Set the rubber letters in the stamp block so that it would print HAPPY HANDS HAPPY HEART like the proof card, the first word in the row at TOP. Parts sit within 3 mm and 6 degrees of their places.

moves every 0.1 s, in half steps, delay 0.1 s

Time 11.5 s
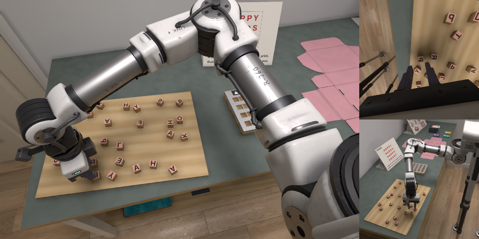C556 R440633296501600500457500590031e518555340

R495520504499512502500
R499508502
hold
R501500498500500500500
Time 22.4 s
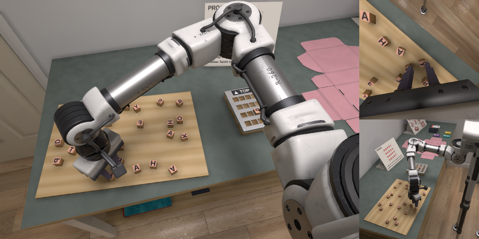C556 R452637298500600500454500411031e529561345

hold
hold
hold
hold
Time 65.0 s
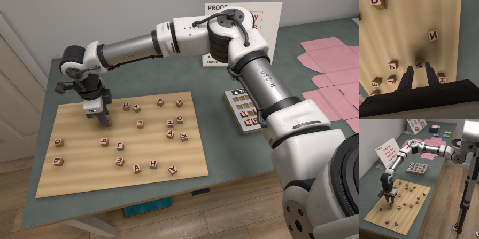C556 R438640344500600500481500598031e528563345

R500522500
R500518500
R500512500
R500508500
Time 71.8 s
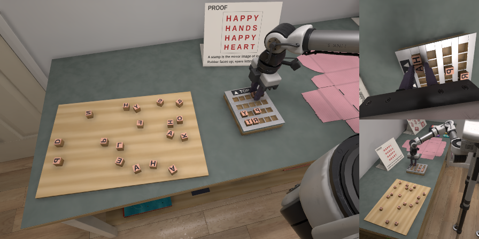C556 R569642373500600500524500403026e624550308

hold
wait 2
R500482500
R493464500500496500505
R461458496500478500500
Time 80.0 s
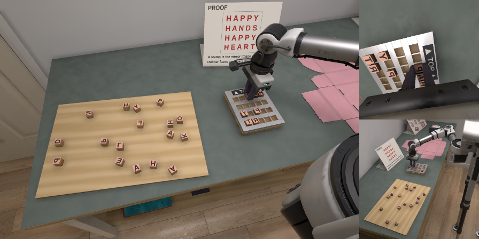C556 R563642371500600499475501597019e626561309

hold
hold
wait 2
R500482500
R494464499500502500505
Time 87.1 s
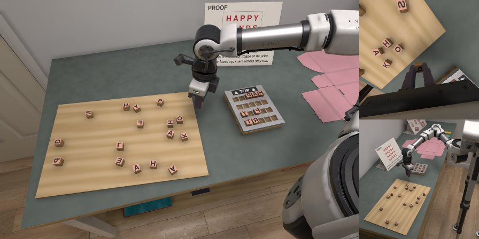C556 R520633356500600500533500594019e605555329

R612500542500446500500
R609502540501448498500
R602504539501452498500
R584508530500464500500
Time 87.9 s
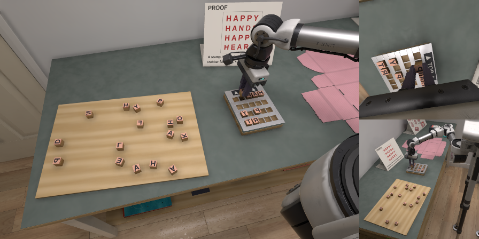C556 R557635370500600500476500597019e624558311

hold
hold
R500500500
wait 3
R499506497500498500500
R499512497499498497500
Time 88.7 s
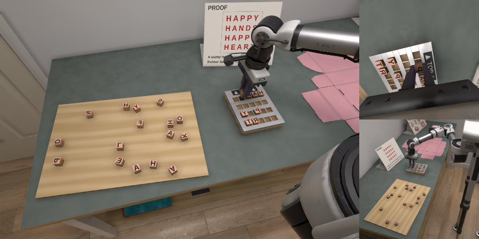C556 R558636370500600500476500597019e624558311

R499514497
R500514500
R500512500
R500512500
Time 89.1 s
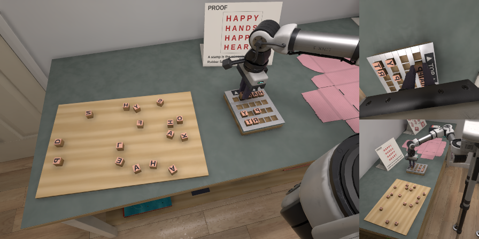C556 R557639370501600500476501597019e624559312

R500512500
R500514500
R499512502
R500510500
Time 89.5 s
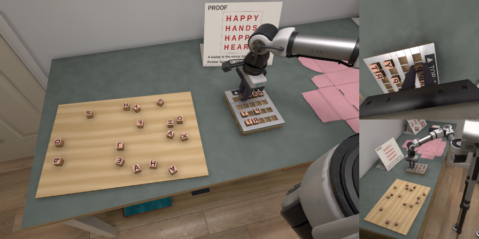C556 R557641370501600500476501597019e624560312

hold
hold
R500502500500500500510
R500502500500500500507
hold
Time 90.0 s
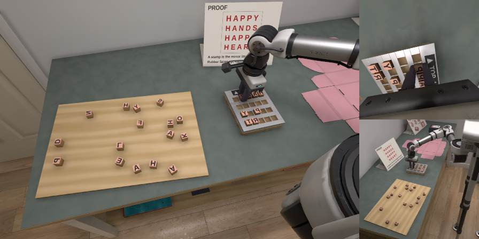C556 R557642370501600500476500597019e624561312

hold
hold
hold
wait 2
R500482500
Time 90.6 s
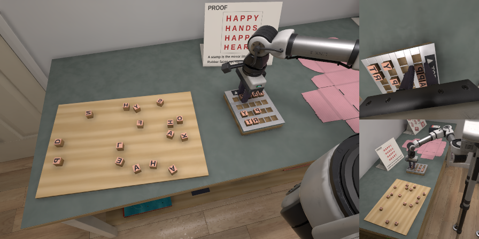C556 R557642370501600500476500597026e624561312

R494464499500498500505
R463456497500496500500
R425464494500494500500
R392480491500490500500
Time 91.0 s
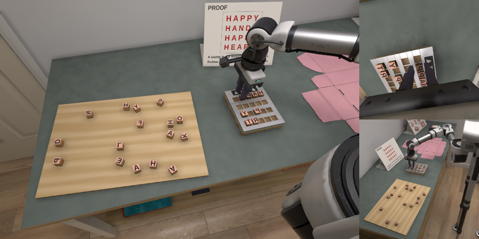C556 R552635369501600500474500597031e623558313

R377492489500488500500
R371498488500486500500
R373500489499484502500
R373500489499484502500
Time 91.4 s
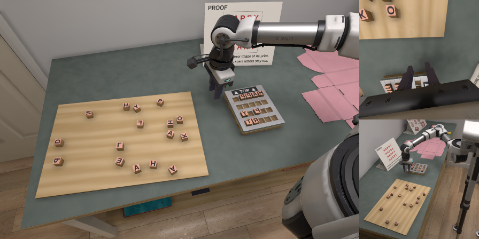C556 R527633367501600500465500594031e609557326

R373500489502486501500e407516561
R371500488502486501500e401514556
R371500488500484500500
R373500489499484502500
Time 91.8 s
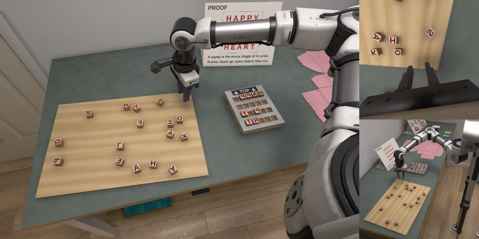C556 R500633364501600500455500589031e590559339

R373500489501484503500
R375502488502484501500
R381508489502484501500
R406518492500488500500
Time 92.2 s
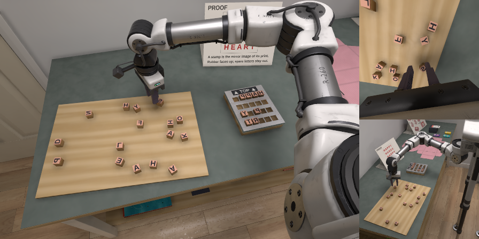C556 R474634361501600500445500584031e566561347

R431526495499490502500
R464524498
R487518499502498501500
R497508501
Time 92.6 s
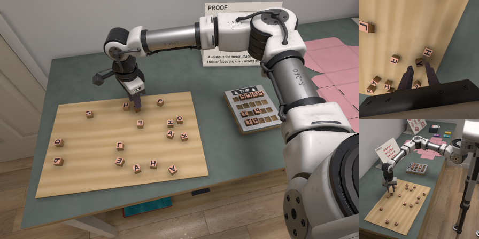C556 R461638360500600499440501580031e551565348

hold
hold
R502500501
hold
hold
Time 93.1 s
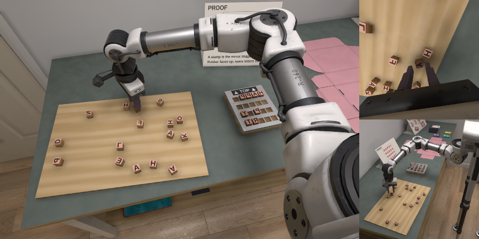C556 R461639360500600500440500580031e550565348

hold
R500508500
R500516500
R500520500
R502520501
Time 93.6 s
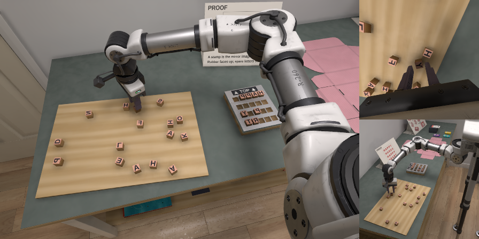C556 R461641360500600500440500580031e550566348

R502518501
R500514500
R500508500
R500504500
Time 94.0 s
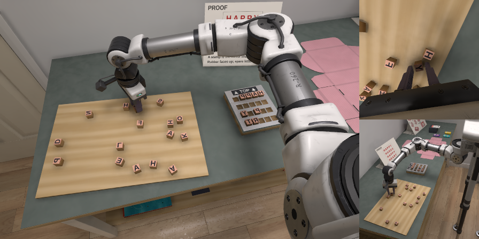C556 R461644360500600500440500580031e550568348

hold
R500500500500500500469
hold
hold
hold
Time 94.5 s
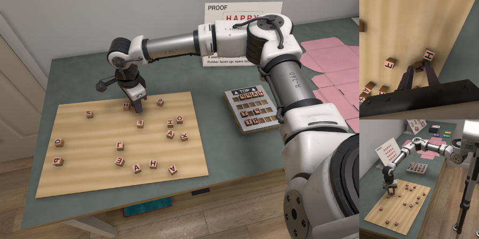C556 R462645360500600500440500580031e550568348

hold
hold
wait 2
R500482500
R504464500
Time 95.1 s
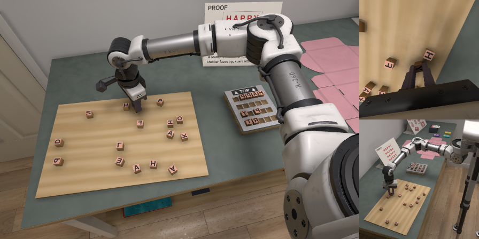C556 R462645360500600500440500580019e550568348

R524446502
R553444505500504500500
R586456508500510500500
R613480508498514499500
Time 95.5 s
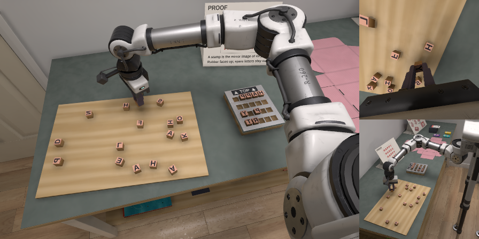C556 R466635360500600501441499581019e556563348

R624494509497514501500
R624498509498516499500
R624500509498516499500
R624500509498516499500e607498455
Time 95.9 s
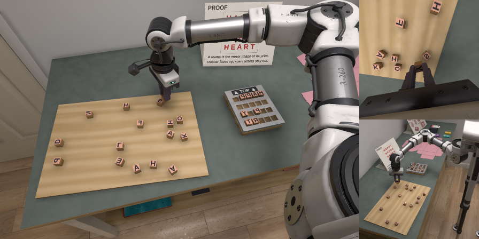C556 R491632363499600500450500586019e579559343

R626500510500516500500
R623500511500516500500
R623502511500516500500
R624502509499516497500
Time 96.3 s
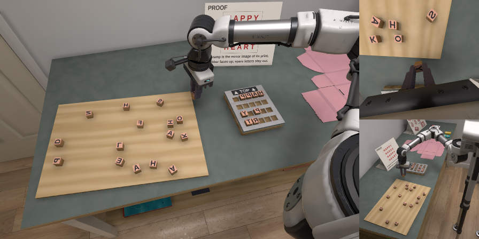C556 R517632365499600500460499592019e601558333

R620502509499516497500
R611502509500516500500
R592508509500514500500
R570512506500510500500
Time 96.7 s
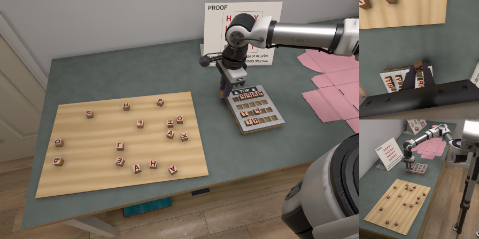C556 R542633368500600500471500596019e617557319

R541512505
R520512502
R504508500499502497500
hold
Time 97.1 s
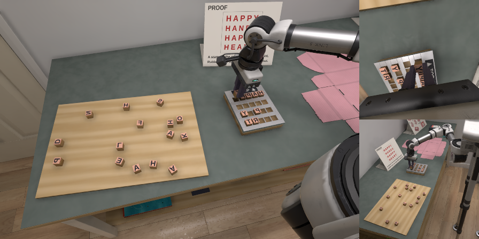C556 R552635369499600500475500597019e622558313

R500500500500500500500
R500500500
hold
hold
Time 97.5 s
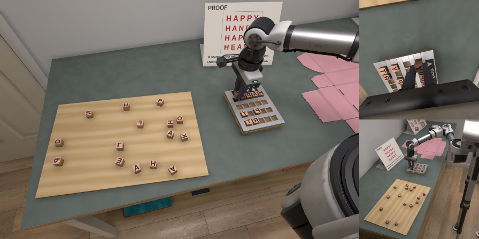C556 R552635369500600500476500597019e622558313

hold
R498504499
R498510499501500498500
R498514499
R500512500
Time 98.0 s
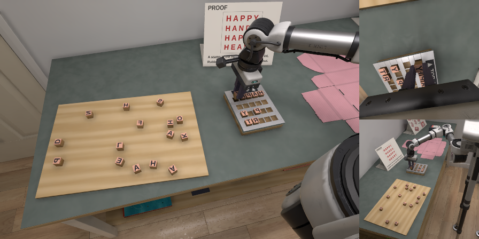C556 R552636369500600500476500597019e622558314

R500512500
R500512500
R499512502
R499512502
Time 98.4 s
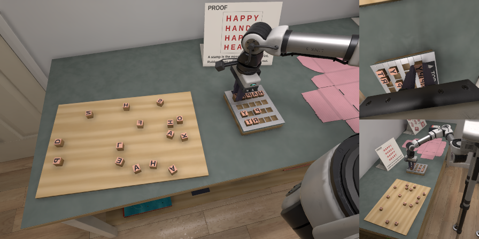C556 R552639368501600500476500597019e622560314

R500512500
R500510500
R500506500
hold
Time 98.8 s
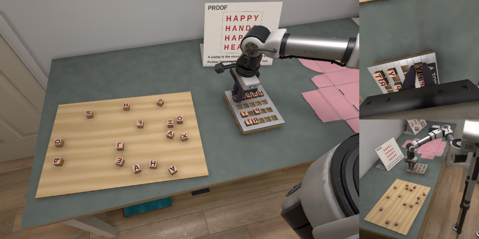C556 R552641369501600500476500597019e622561315

hold
R500500500500500500510
R500500500500500500507
hold
hold
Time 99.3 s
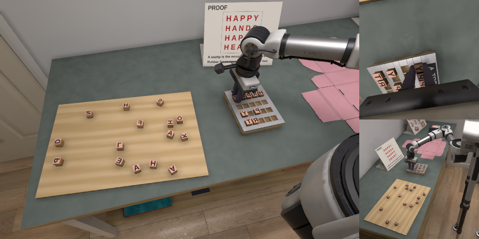C556 R552642369501600500476500597027e622561315

hold
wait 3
R500484500
R496468500500500500505
R469460498
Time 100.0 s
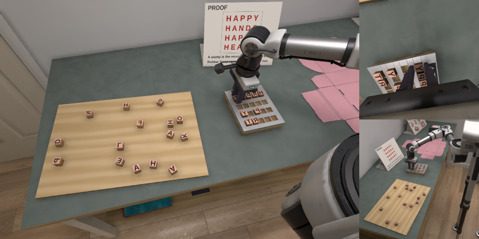C556 R552641369501600500476500597026e622560314

R435464497500502500500
R404478495500504500500
R387490495500506500500
R381498494500508500500e426510568
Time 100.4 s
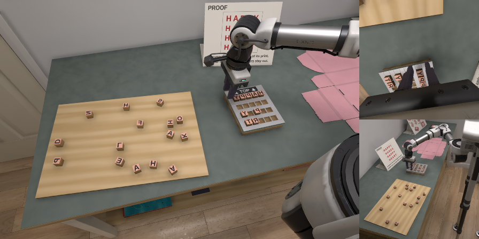C556 R540634368501600500477500597031e616557321

R381500494500508500500
R379500493499508502500
R378500494499508502500
R379500493500508500500
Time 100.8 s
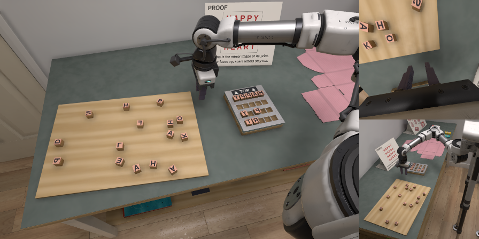C556 R515633366501600500483500599031e599558334

R381500494500508500500
R381500494502508501500
R379500493502508501500
R378500494502508501500
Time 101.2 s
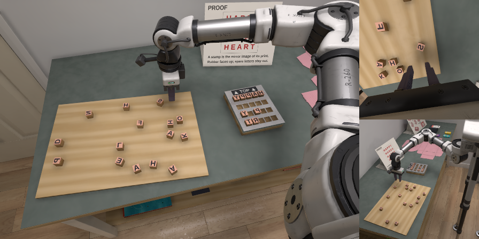C556 R490633364501600500489500599031e577560344

R380502495499508502500
R387506495499508502500
R397510494502508501500
R417518496502508501500
